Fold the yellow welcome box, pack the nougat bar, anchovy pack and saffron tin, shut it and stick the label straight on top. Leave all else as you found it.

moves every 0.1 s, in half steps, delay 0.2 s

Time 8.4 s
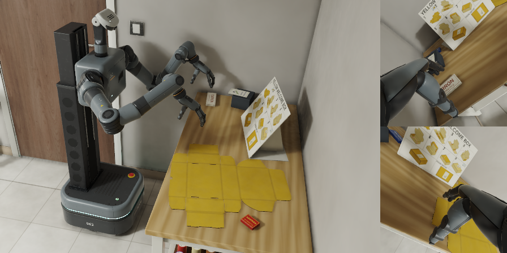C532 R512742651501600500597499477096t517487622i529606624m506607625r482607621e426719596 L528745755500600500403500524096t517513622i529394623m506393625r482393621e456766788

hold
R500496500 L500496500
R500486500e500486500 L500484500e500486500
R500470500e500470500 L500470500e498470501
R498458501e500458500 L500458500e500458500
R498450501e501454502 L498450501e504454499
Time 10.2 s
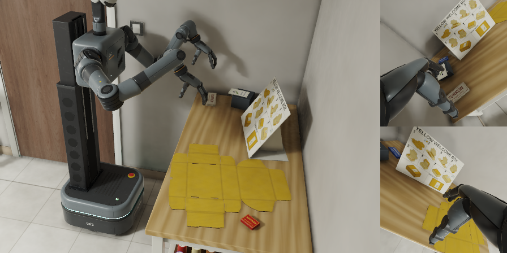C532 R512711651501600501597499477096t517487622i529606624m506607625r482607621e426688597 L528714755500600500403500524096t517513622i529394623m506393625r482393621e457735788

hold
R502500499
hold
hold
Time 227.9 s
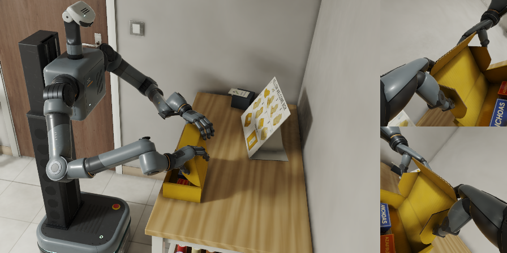C532 R513731548558575532560435547070t516504624i528590624m506590625r484589621e387735531 L519733591545575453456565562070t516496623i528410624m506410625r484410621e450734708

R462530507485510478500t503501500i500498500 L462528504507488474500t503499501
R465534504487510480500 L465530507506488475500
R468534502488512481500 L469532509505488478500
R473536498488512484500i500498500 L476534509505488481500
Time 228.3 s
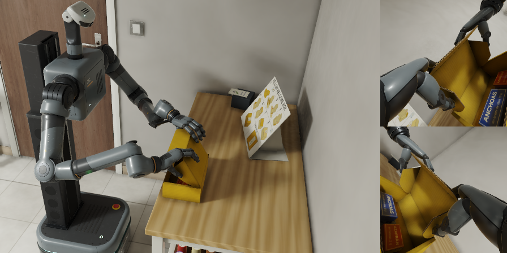C532 R504737549573566519551429549069t518504623i528590625m506590625r484589621e374741537 L511740593564566461465570562070t518496624i527411625m506410625r484410621e436745704

R478534497489510486500t501501500 L481532508504490482500t500496500m500501500r500504500
R486522498 L487520503t499491500i500504500m500503500r500505500
R496510498498502497500t500501500 L496508501502498496500t500485500i500507500m500505500
Lt501488500m500503500
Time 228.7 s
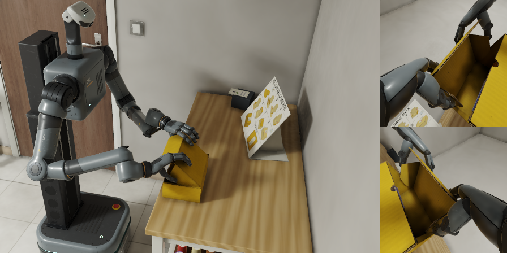C532 R500742549579560511548428550069t518504623i527589625m506590625r484589621e365744543 L507745594573560466469572562064t517492624i527413625m506412625r484414621e423752700

Lt501493500i500505500m500504500r500503500
Lt501498500i500504500m500505500r501506500
Rt500500501 Lt500500499r501507500
hold
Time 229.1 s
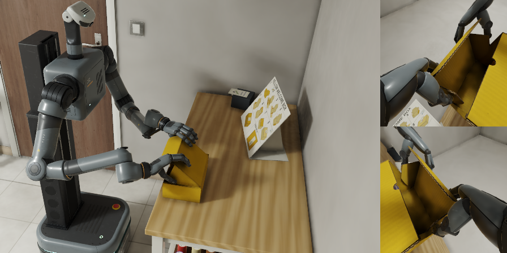C532 R501742549579560511548428550069t518504623i527589625m506590625r484589621e365744543 L507745594573560467469572562053t517486624i527417625m506417625r484419621e422752700

Ri500499501 L502502499r500504500
Rt499500500 Lt501499500i500502500
Rt499499500i500498501r500499500 Lt501499500i500501500
Rt500505500i500495500m500498500r501494500 L499500498t501500500
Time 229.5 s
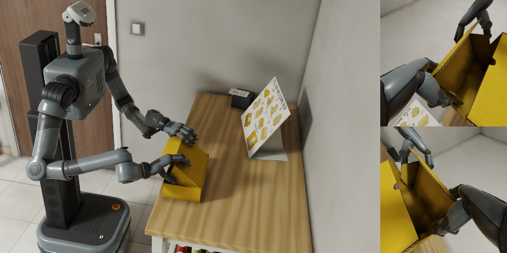C532 R501742549579560511548428550070t517503624i527589625m506590625r484589621e365744543 L508745594573560467469572562053t517488623i527417625m506419625r485424621e422752700

Rt500511500i499492500m500496500
Rt501515500i499491500m500495500 L496490508
Rt501510500i500495500m500497500 L493472526t500499500i500499500
Ri500494499m500496499r500495500 L486452534500498503500t500501500m500499500r500499500e525484544
Rt500501499m500496499r501494500 L478436530500496510500t500503500i500497500m500497500r500496500
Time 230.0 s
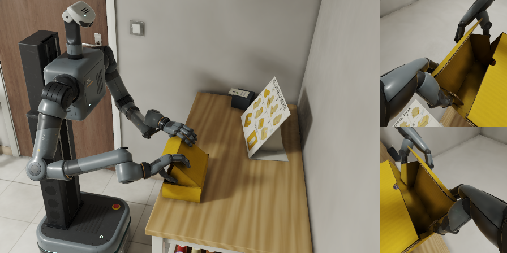C532 R501742549579560511548428550056t516512624i527584625m506586625r484584621e365744543 L507743596573560467469572562054t517489623i527418625m506419625r485424621e423752703

Rt500499500i500496500m500497500 L479444512503490520500t500508500i501492500m500491500r499486500
Rt500498500i500497500m500500501 L485468491507480535500t500513500i501487500m500486500r498483500
Rt501498500i500498500 L491486476507474545500t500516500i502483500m500483500r498482499
Ri500499500m500501500 L493494472507474548500i501490500r499487499e539486411
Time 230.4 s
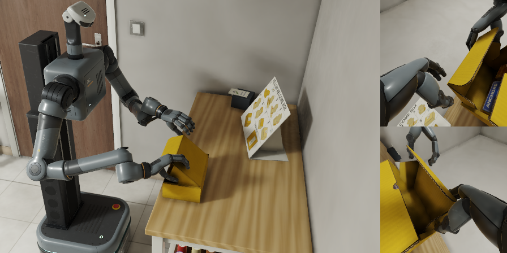C532 R501742549579560511548428550055t516511624i527583625m506582625r485578621e365744543 L503732600565571474453565560069t517496624i528409625m506410625r484412622e431748704

Rt501499500 L496494475507472548500e553470418
Rt501499500 L495492478510472548500e563454428
Rt501499500 L497492477510472548500i500501500e565446434
L499494476507472548500e559442436
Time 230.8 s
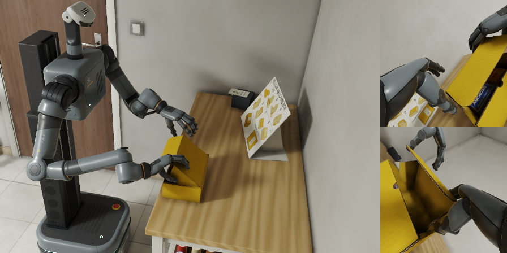C532 R501742549579560511548428550057t516510624i527583625m506583625r485578621e365744543 L502731596543589488426543551092t516507623i529399625m506399625r483399621e442742686

Ri500499500 L499494476509474547500e551440442
L497494477509474547500e545436444
Rt502499500 L500494477507472545500e539434449
L500498474507474545500e533434454
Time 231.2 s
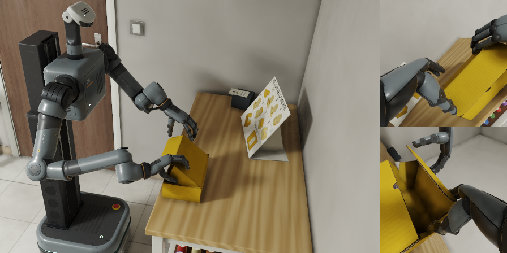C532 R501742549579560511548428550058t516509624i527583625m506583625r485578621e365744543 L500730591510600500407509535092t516508623i528400625m506399625r483399621e453729673

L502506470506480536500e523444461
Rt501500500 L504520463503488523500e516458472
L506530462500494510500e512468483
L507530464e510474490
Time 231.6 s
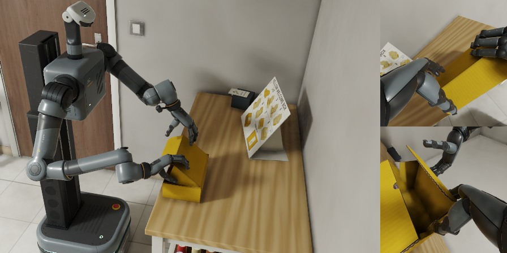C532 R501742549579560511548428550058t516508624i527584625m506583625r485578621e365744543 L500732584478597504404478517092t516508623i528400625m506399625r483399621e459717664

L505522473e508482494
Le506492501
hold
L501500502
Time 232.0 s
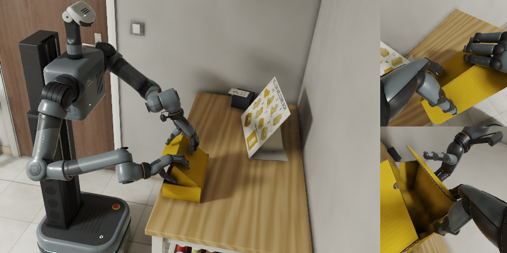C532 R501742548579560511548428550059t516508624i527584625m506583625r485578621e365744543 L500737578477597504404477516092t516508623i528400625m506399625r483399621e461713663

hold
L498506501499500493500t500493500i500505500m500505500r501506500
L494516502497498480500t500488500i499510500m500511500r501512500e507510528
L492522503496498472500t500488500i499510500m500512500r501513500e514504540
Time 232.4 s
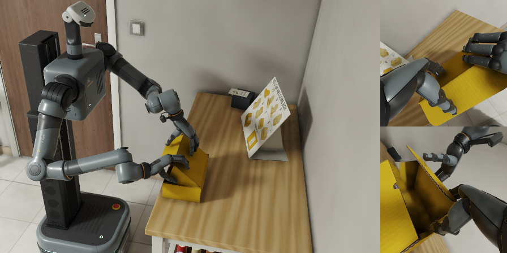C532 R501742548579560511548428550059t516508624i527584625m506583625r485578621e365744543 L501737578479598504404479517089t517506624i528401625m506399625r483400621e460713664

L495520504495500471500t500502500i499510500m500512500r501511500e515498539
Rt500499500i500503500m500503500r499509500 L498518501495500474500t500497500i500499500m500500499r500501500e515492532
Rt500496500i501507500m500507500r499512500 L497516500496500475500t500492501i500499500m500498500e515486526
Rt500495500 L500512500498500481500t501491501i500498500m500496500e511488517
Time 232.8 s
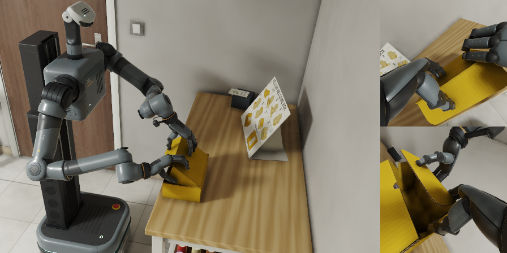C532 R501742549579560511548428550059t517507624i527583625m506583625r485579621e365744543 L500741579500600500401500517074t516501624i527411625m506411625r484414621e464713671

Lt501492500i500502500m500501500r500501500e505494509
Rt500499500 L503502500499500498500r500501500
L500502500t500495500i500502500r500502500
L500502500t500495500i500504500m500503500r500503500
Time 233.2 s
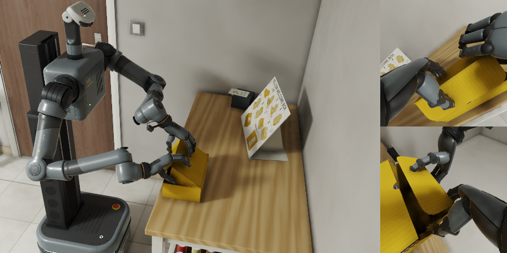C532 R501742549579560511548428550070t517503624i527589625m506590625r484589621e365744543 L500743579508600499402509517069t517494624i528409625m506408624r484412621e465711674

L500500500
L500504500499500493500t501495500i500504500
L498510501498500484500t501494500i500504500m500503500r500502500
L501512502497500480500i500504500r500502500
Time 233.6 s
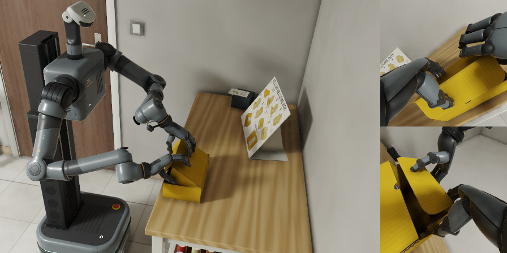C532 R501742549579560511548428550069t517504624i527589625m506590625r484589621e365744543 L500743579511599498402511517066t517492624i527411625m506410624r484414621e465711674

L503512500497500480500t500494500i500504500m500503500r500503500
L504512499498500481500t500494500i500504500m500503500r500503500
L506510501498500484500t500494500i500503500m500503500r500503500
Lt501494500i500503500r500503500
